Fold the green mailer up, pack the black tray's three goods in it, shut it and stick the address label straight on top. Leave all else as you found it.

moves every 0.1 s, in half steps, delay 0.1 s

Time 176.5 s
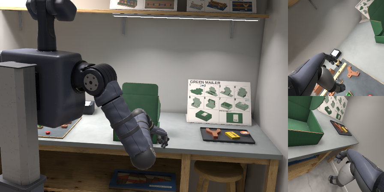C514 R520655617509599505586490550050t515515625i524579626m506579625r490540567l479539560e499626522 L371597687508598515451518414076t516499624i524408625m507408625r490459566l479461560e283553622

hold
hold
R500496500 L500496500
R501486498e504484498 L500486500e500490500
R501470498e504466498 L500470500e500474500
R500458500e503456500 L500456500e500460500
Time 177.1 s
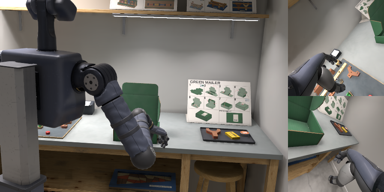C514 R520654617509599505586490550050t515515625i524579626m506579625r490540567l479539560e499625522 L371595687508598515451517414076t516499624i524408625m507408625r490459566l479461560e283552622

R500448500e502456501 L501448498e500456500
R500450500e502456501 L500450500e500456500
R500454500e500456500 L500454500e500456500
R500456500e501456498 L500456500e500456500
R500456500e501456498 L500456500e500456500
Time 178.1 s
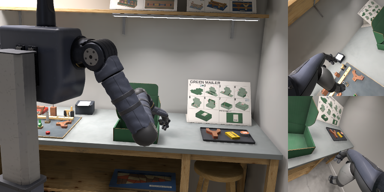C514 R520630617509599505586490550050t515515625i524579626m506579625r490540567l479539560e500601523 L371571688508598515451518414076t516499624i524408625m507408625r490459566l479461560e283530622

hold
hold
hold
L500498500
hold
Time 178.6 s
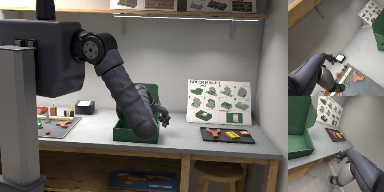C514 R520627617509599505586490550050t515515625i524579626m506579625r490540567l479539560e500597522 L371568688508598515451518414076t516499624i524408625m507408625r490459566l479461560e283525622

B500500499
B500500494
B500500484
B500500473
L503500500 B500500464
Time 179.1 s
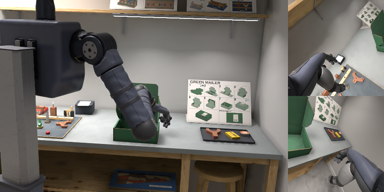C514 R522627613509599505588489547050t515515625i524579626m506579625r490540567l479539560e499597520 L375568688509598515449518416076t516499624i524408625m507408625r490459566l479461560e284525625

R503502497 L506500499 B500500455
B500500447
B500500439
R501498498 B500500433
L501498498 B500500428
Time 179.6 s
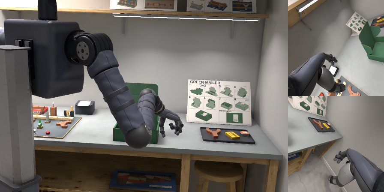C514 R533627588510599503595490530050t515515625i524579626m506579625r490540567l479539560e493597503 L404568690512598513434518427076t516499624i524408625m507408625r490459566l479461560e301525644

B500500424
B500500421
B500500419
B500500418
L500500500 B500500419
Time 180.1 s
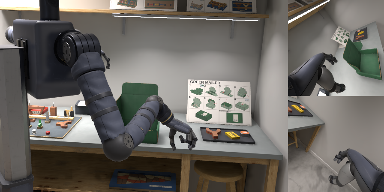C514 R540627548510599500599490501050t515515625i524579626m506579625r490540567l479539560e478597478 L446568682515598509416517449076t516499624i524408625m507408625r490459566l479461560e333525668

B500500421
B500500424
B500500428
B500500434
B500500440
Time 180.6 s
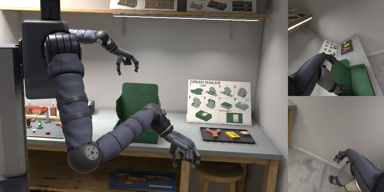C514 R535627508510599497596490473050t515515625i524579626m506579625r490540567l479539560e455597458 L483568664517598505405517475076t516499624i524408625m507408625r490459566l479461560e371525682

B500500448
B500500456
B500500466
R500500503 L497500503 B500500475
B500500485
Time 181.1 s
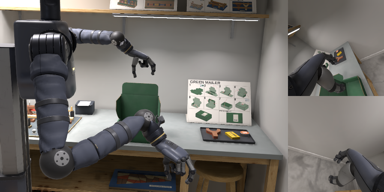C514 R527627485509599495590490457050t515515625i524579626m506579625r490540567l479539560e438597449 L502568648517598502402517492076t516499624i524408625m507408625r490459566l479461560e397525684

R500498503 L496500502
B505500499
B513500500
B523500500
B532500501
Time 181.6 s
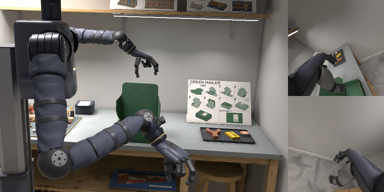C514 R529626483510599495589489455050t515515625i524579626m506579625r490540567l479539560e438597448 L505568646518598502402518493076t516499624i524408625m507408625r490459566l479461560e403525684

L512504502 B541500501
B548500500
B554500500
B560500500
B564500500
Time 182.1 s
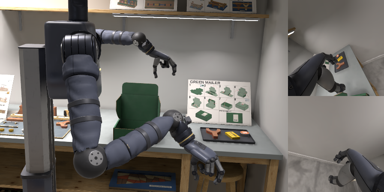C514 R554627486509599495589489456050t515515625i524579626m506579625r490540567l479539560e461597451 L531568649518598502402518493076t516499624i524408625m507408625r490459566l479461560e425525687

B567500499
B569500499
B571500500
B570500500
B568500500
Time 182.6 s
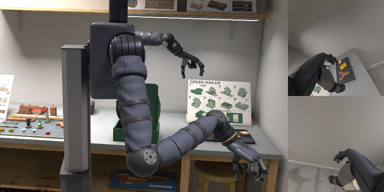C514 R591627490509599495589490455050t515515625i524579626m506579625r490540567l479539560e497597455 L568568653517598502402518493076t516499624i524408625m507408625r490459566l479461560e461525691

B565500499
R497500500 B562500500
B556500500
B550500500
B542500499
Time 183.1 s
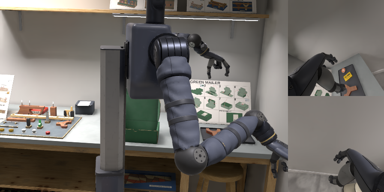C514 R624627493509599495589490455050t515515625i524579626m506579625r490540567l479539560e531597458 L602569657517598501402517494076t516499624i524408625m507408625r490459566l479461560e495525694

B535500500
B526500500
B517500500
B507500500
B502500502
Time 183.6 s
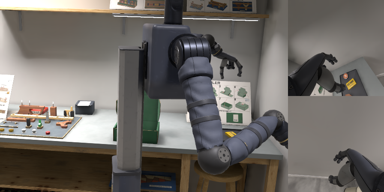C514 R639627495509599495589490455050t515515625i524579626m506579625r490540567l479539560e548597460 L617569658517599501402517494076t516499624i524408625m507408625r490459566l479461560e513525696

B500500508
B500500516
B499500524
R503500503 B500500530
L499500502 B500500536
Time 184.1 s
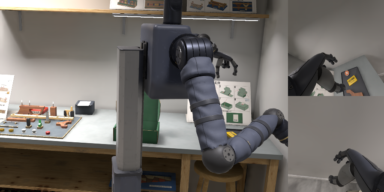C514 R641627501509599496591490460050t515515625i524579626m506579625r490540567l479539560e552597461 L610568663517598502402518488076t516499624i524408625m507408625r490459566l479461560e507525696

B500500542
R499500502 B500500549
B500500555
L499500502 B500500560
R502500501500498500500 B500500564
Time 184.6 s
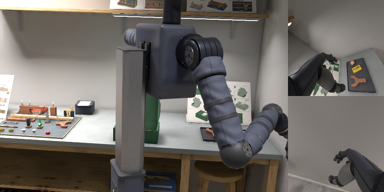C514 R649627526510599497597490477050t515515625i524579626m506579625r490540567l479539560e567597470 L589568679517598505406518471076t516499624i524408625m507408625r490459566l479461560e484525693

B500500569
B500500573
B500500576
L497500500 B500500579
B500500582
